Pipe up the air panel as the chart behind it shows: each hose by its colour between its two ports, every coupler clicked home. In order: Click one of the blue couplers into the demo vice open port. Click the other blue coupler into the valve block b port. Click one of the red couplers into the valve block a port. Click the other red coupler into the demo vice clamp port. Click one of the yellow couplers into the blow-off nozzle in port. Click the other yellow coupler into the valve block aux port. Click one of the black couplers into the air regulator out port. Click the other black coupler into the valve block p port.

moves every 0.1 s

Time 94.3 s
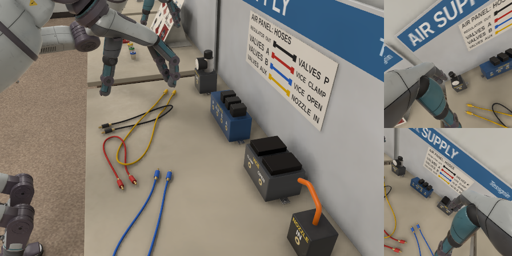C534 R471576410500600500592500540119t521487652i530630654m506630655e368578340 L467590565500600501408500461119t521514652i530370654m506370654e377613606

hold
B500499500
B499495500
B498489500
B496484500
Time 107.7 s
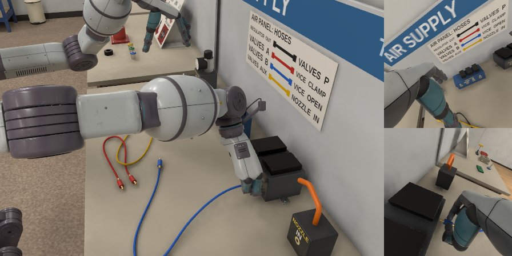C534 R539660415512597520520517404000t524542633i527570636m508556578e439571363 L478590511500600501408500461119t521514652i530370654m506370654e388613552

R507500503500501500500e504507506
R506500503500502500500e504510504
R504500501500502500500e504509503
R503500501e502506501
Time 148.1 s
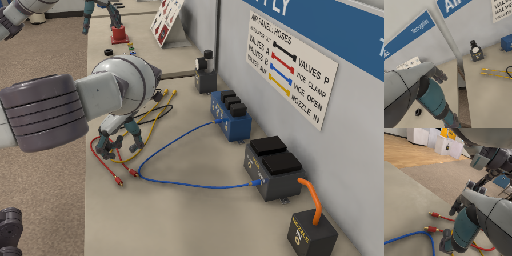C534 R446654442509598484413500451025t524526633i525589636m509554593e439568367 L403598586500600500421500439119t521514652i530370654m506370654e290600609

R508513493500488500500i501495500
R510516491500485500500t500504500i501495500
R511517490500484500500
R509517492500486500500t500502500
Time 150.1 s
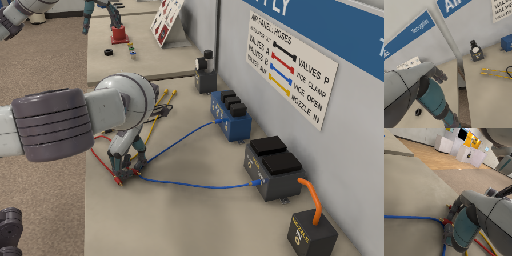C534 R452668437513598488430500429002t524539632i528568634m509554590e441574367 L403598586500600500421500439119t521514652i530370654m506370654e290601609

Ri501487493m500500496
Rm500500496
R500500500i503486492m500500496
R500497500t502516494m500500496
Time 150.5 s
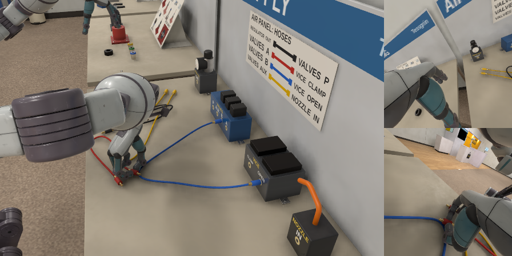C534 R452668437513598488430500429000t524541632i529568635m509554585e441574367 L403598586500600500421500439119t521514652i530370654m506370654e290601609

R501490501500499500500
R503483503500497500500t502516493i503485491m500500496
R508478507501493500500
R513474512502490499500
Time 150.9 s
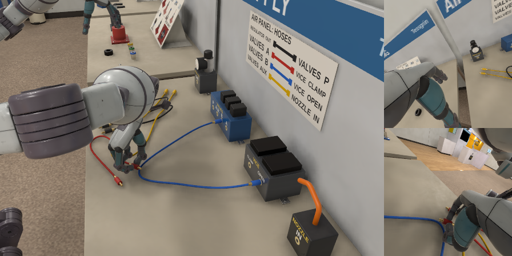C534 R453663438513598488433500426000t523542633i528569636m509554581e440572367 L403598586500600500421500439119t521514652i530370654m506370654e290601609

R519476517502486498500t503516493m500502498e498485513
R524480521502484498500e500488519
R529487526503483498500e502494521
R532494528503483498500e503498522
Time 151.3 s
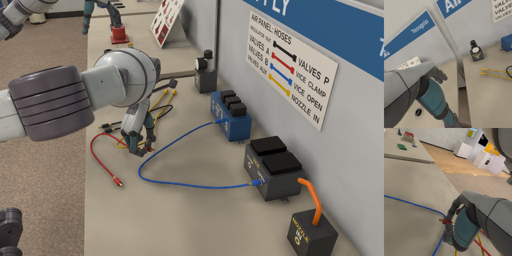C534 R464653448517599497453505412000t523542633i529569636m509556578e440567374 L403598586500600500421500439119t521514652i530370654m506370654e290600609

R534499529503483498500e504502524
R535500530504482499500e503501522
R534501530504482499500
R534501530504483498500
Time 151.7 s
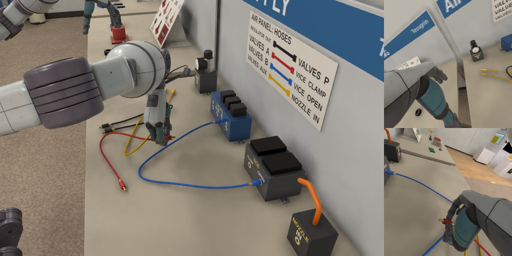C534 R477653460516599505474509404000t523542633i529569636m509556578e442568385 L403598586500600500421500439119t521514652i530370654m506370654e290600609

R533504528504483498500
R531506526504484498500
R527510523503485499500
R524511520503486499500e502507512
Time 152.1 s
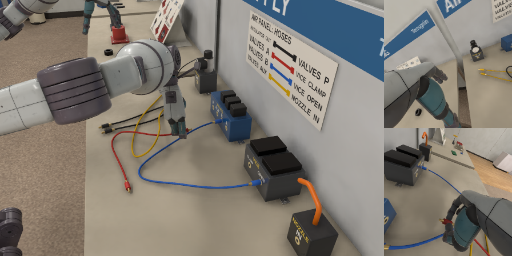C534 R492655474514598514501514401000t523542633i529569636m509556578e443572393 L403598586500600500421500439119t521514652i530370654m506370654e290600609

R517509514503490499500e501504507
R510506508502494499500e501503504
R505503504501497499500e500501501
R502501502
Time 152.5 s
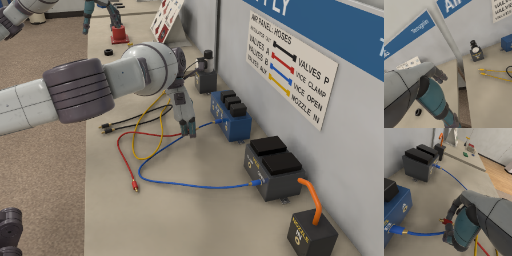C534 R497658478512598517511516402000t523542633i529569636m509556578e443573396 L403598586500600500421500439119t521514652i530370654m506370654e290601609

R501501501501500499500
R501500500
hold
hold
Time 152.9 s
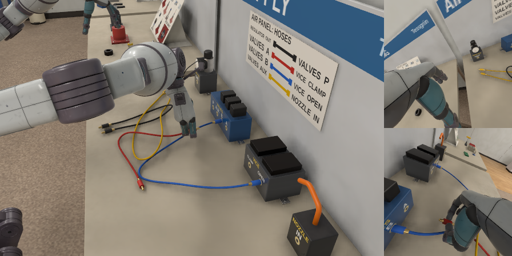C534 R497658479513597518512517402000t523542633i529569636m509556578e443573396 L403598586500600500421500439119t521514652i530370654m506370654e290601609

hold
hold
R506502501500501501500
R513503503500503501500
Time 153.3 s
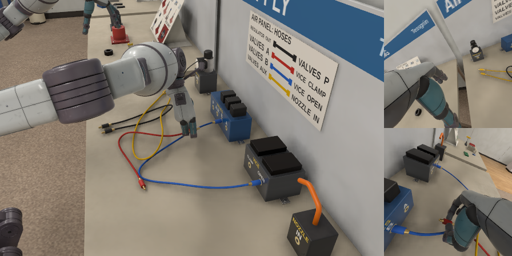C534 R498658479513597518511517402000t523542633i529569636m509556578e444574396 L403598586500600500421500439119t521514652i530370654m506370654e290601609

R523505506500507501500
R530506508499509501500
R531507508499508502500
R528504507500505501500
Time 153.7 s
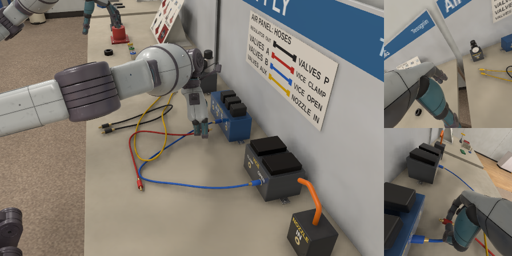C534 R510661482512598516499516401000t523542633i529569636m509556578e444580407 L403598586500600500421500439119t521514652i530370654m506370654e290601609

R521502505500503500500
R514500503500501499500
R508500502
hold
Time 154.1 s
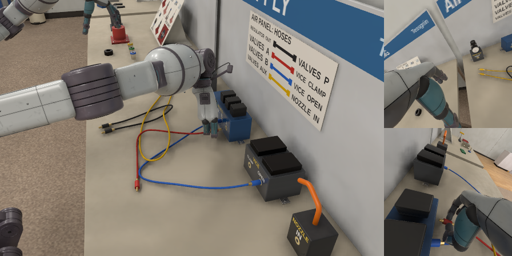C534 R516662483512598516497516401000t523542633i529569636m509556578e444583414 L403598586500600500421500439119t521514652i530370654m506370654e290601609

R501500501
R501500500500500499500
hold
hold
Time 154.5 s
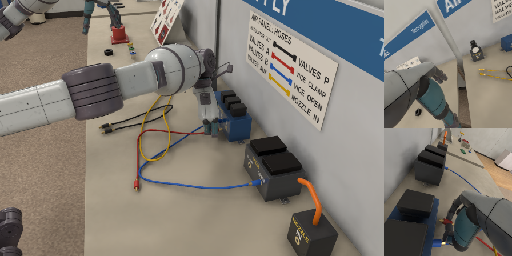C534 R517662484513598516497516401000t523542633i529569636m509556578e444583414 L403598586500600500421500439119t521514652i530370654m506370654e290601609

R501499501
R504499501
R506500502
R508500502
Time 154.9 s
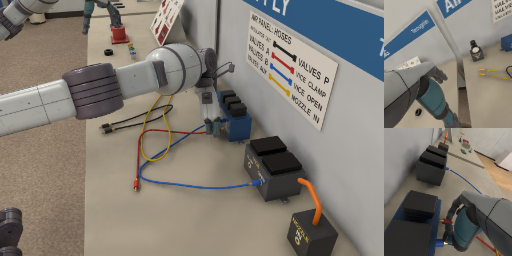C534 R518661484513598516497516401000t523542633i529569636m509556578e444584415 L403598586500600500421500439119t521514652i530370654m506370654e290601609

R508499502500498500500
R507500501500497500500
R506500500500496500500
R504500500500496499500
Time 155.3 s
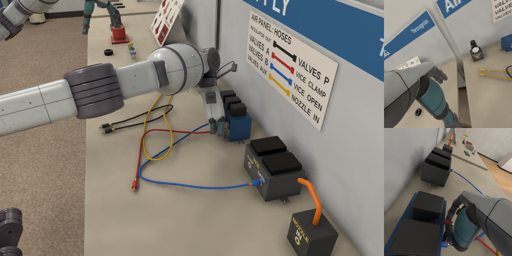C534 R521661485511598516502516401000t523542633i529569636m509556578e443585417 L403598586500600500421500439119t521514652i530370654m506370654e290601609

R503500500
hold
hold
R502499500500499500500
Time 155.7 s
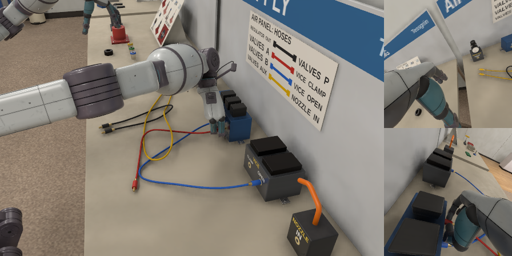C534 R522661485512598517503516401000t523542633i529569636m509556578e443584416 L403598586500600500421500439119t521514652i530370654m506370654e290601609

R503497500
R503496500500498500500
R503497501500498501500t503512494i501488493
R501497500t501504498i500496498
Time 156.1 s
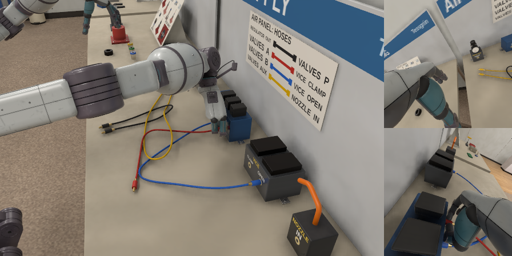C534 R522661485511598517506516401000t523542633i529569636m509556578e443584416 L403598586500600500421500439119t521514652i530370654m506370654e290601609

R498498500t500499500i499500500
R494499499i500501500
R490501498t500499500
R488502497i501501500
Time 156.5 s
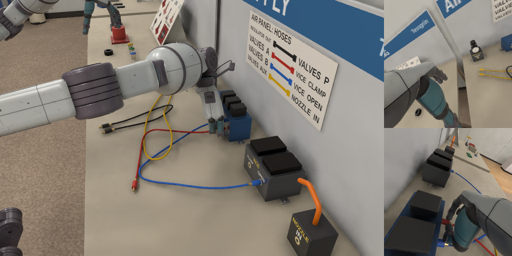C534 R519661484511598517506516401003t523540633i529570636m509556578e444583414 L403598586500600500421500439119t521514652i530370654m506370654e290601609

R489502498t502504499i499497498m500498514
R494502499t502511496i499491495m500498512
R500501500t503516493i501486492m500500505
Rt502514493i502488493m500500496
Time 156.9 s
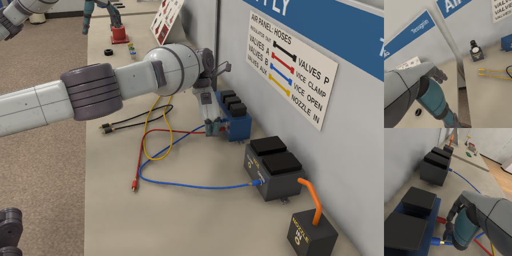C534 R517661484511598517506516402000t524545632i528567634m509555588e444582412 L403598586500600500421500439119t521514652i530370654m506370654e290601609

R502500500t503515493i503487493m500500496
R504499500m500500496
R505498501i503487493m500500496
R506498501t504515492i503486492
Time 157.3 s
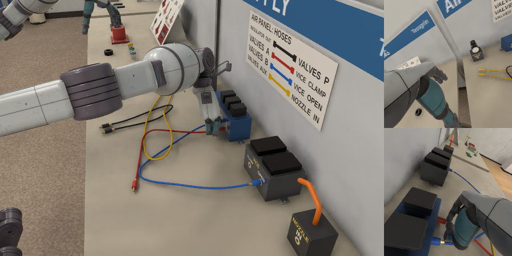C534 R517661484511598517506516402000t522546633i528567635m509554583e444583412 L403598586500600500421500439119t521514652i530370654m506370654e290601609

R508499501m500500497
R510500501
R511500501t505515492i503485492m500501498
R511500501
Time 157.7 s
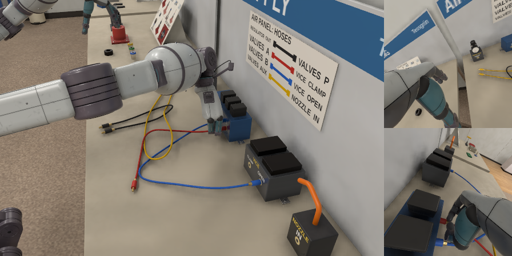C534 R519660484510598517506516402000t520546633i528567635m509555580e444583414 L403598586500600500421500439119t521514652i530370654m506370654e290601609

R509500501
R508500501
hold
hold
R505501501
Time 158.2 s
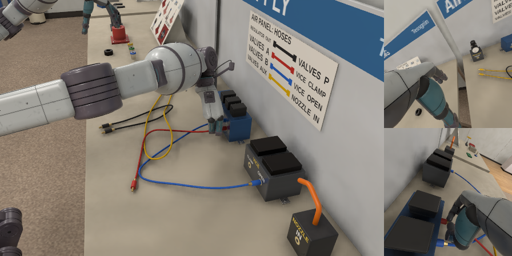C534 R520660484511598517506516402000t519547633i527567636m509555579e444583415 L403598586500600500421501439119t521514652i530370654m506370654e290601609

R502501500e499496501
R499501500
R497501500
hold
